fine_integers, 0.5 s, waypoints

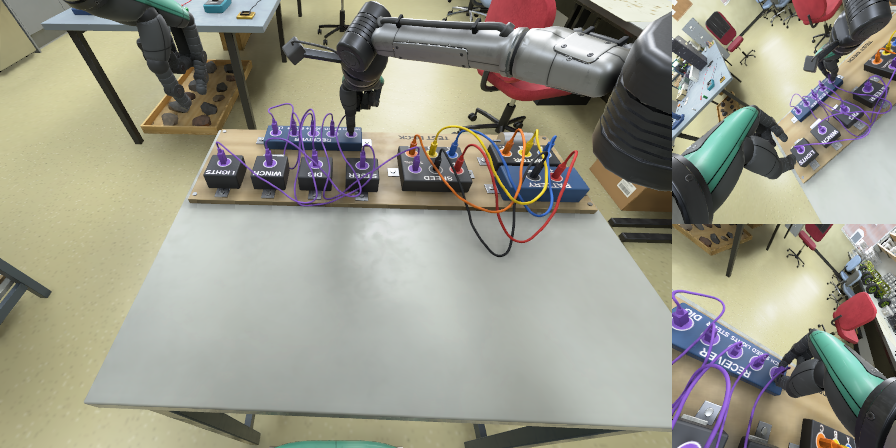R 712 -31 58, 0 0 -100, 100 -8 0, 1, tips 15 36 124, 16 59 125, 7 45 63, -10 43 56, -22 42 51. L 561 196 203, -4 -6 -100, -97 26 2, 13, tips 15 -27 124, 15 -67 125, 7 -43 74, -10 -40 66, -22 -39 59. Base. Head 0 40. Camera 161 0 402, 64 0 -77, 0 -100 0
71243,-3104,5819,23072,21304,41,112,1531,3605,12409,1566,5913,12535,691,4520,6298,-986,4256,5568,-2200,4191,5055,56149,19551,20282,18721,-24357,378,1267,1473,-2721,12416,1475,-6656,12531,671,-4321,7380,-978,-4041,6621,-2163,-3917,5916,0,0,0,5,6966

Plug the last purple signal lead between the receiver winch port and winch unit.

71173,-3086,5696,23079,21315,7,741,1502,3045,12435,1449,6463,12582,690,4524,6399,-991,4216,5659,-2164,4193,5046,56138,19559,20299,18724,-24358,381,1248,1484,-2667,12390,1437,-6674,12549,665,-4353,7354,-979,-4044,6636,-2128,-3930,5867,-10,-3,-1,31,6955
